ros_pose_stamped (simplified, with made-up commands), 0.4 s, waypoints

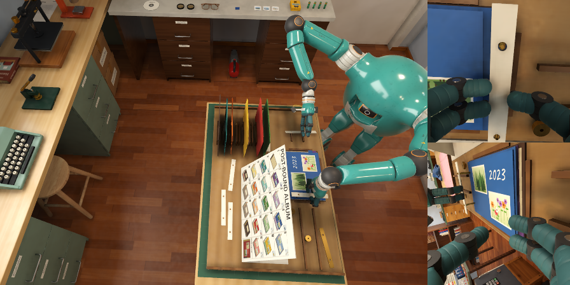R 471 -71 895, 51 69 -51, -32 -39 -86, 20, tips 0 -19 145, 12 18 147, -12 18 147. L 658 162 854, 1 0 -100, 60 80 0, 14, tips 0 16 130, 12 -14 131, -12 -15 131. Base. Camera 1218 206 2002, -27 -39 -88, -82 57 0
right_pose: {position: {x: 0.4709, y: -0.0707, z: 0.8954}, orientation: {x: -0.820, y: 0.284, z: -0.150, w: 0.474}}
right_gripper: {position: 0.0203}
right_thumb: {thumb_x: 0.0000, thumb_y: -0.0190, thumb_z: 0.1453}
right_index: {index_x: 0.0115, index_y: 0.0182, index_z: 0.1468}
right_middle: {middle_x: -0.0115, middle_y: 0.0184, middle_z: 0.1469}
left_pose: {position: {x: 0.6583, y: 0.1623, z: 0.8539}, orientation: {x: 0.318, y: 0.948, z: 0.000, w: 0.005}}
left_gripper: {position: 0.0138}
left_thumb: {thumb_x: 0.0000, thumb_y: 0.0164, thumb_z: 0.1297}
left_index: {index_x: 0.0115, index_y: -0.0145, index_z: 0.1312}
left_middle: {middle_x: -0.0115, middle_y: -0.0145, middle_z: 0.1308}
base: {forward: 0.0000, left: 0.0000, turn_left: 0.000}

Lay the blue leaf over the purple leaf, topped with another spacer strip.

right_thumb: {thumb_x: 0.0000, thumb_y: -0.0191, thumb_z: 0.1453}
right_index: {index_x: 0.0115, index_y: 0.0187, index_z: 0.1465}
right_middle: {middle_x: -0.0115, middle_y: 0.0182, middle_z: 0.1469}
left_pose: {position: {x: 0.6575, y: 0.1621, z: 0.8403}, orientation: {x: 0.318, y: 0.948, z: 0.000, w: 0.005}}
left_gripper: {position: 0.0000}
left_thumb: {thumb_x: 0.0000, thumb_y: 0.0119, thumb_z: 0.1270}
left_index: {index_x: 0.0115, index_y: -0.0109, index_z: 0.1295}
left_middle: {middle_x: -0.0115, middle_y: -0.0106, middle_z: 0.1289}
